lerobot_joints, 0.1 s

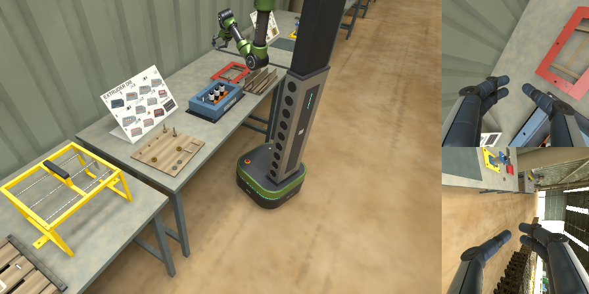R joints 67 -5 135 0 -100 1, 263 -662 1245, 35 -87 -34, 13 -32 94, 12, tips 0 -15 146, 12 14 147, -12 14 146. L joints -3 -6 129 19 -112 47, 495 191 1143, 64 13 -76, -53 -64 -56, 21, tips 0 20 145, 12 -18 147, -12 -18 147. Torso joints 833. Base. Camera -912 1248 1846, 58 -45 -68, -61 -79 1
{"right_j1.pos": 67.3, "right_j2.pos": -5.1, "right_j3.pos": 135.0, "right_j4.pos": -0.4, "right_j5.pos": -100.0, "right_j6.pos": 0.6, "right_grip.pos": 10, "right_thumb_x.pos": 0.0, "right_thumb_y.pos": -15.2, "right_thumb_z.pos": 146.0, "right_index_x.pos": 11.5, "right_index_y.pos": 13.9, "right_index_z.pos": 146.6, "right_middle_x.pos": -11.5, "right_middle_y.pos": 14.0, "right_middle_z.pos": 146.2, "left_j1.pos": -2.5, "left_j2.pos": -5.8, "left_j3.pos": 128.5, "left_j4.pos": 18.9, "left_j5.pos": -111.6, "left_j6.pos": 47.2, "left_grip.pos": 17, "left_thumb_x.pos": 0.0, "left_thumb_y.pos": 20.0, "left_thumb_z.pos": 145.4, "left_index_x.pos": 11.5, "left_index_y.pos": -18.2, "left_index_z.pos": 147.0, "left_middle_x.pos": -11.5, "left_middle_y.pos": -18.2, "left_middle_z.pos": 147.0, "t1.pos": 833.2, "forward.pos": 0.0, "left.pos": 0.0, "turn_left.pos": 0.0}

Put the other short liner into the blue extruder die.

{"right_j1.pos": 67.4, "right_j2.pos": -5.1, "right_j3.pos": 135.0, "right_j4.pos": -0.4, "right_j5.pos": -100.0, "right_j6.pos": 0.6, "right_grip.pos": 9, "right_thumb_x.pos": 0.0, "right_thumb_y.pos": -15.1, "right_thumb_z.pos": 146.0, "right_index_x.pos": 11.5, "right_index_y.pos": 13.8, "right_index_z.pos": 145.9, "right_middle_x.pos": -11.5, "right_middle_y.pos": 14.1, "right_middle_z.pos": 146.2, "left_j1.pos": -11.3, "left_j2.pos": -4.0, "left_j3.pos": 125.3, "left_j4.pos": 22.2, "left_j5.pos": -111.5, "left_j6.pos": 53.1, "left_grip.pos": 17, "left_thumb_x.pos": 0.0, "left_thumb_y.pos": 20.5, "left_thumb_z.pos": 145.5, "left_index_x.pos": 11.5, "left_index_y.pos": -18.6, "left_index_z.pos": 147.1, "left_middle_x.pos": -11.5, "left_middle_y.pos": -18.6, "left_middle_z.pos": 147.1, "t1.pos": 833.2, "forward.pos": -0.2, "left.pos": 0.2, "turn_left.pos": 0.0}
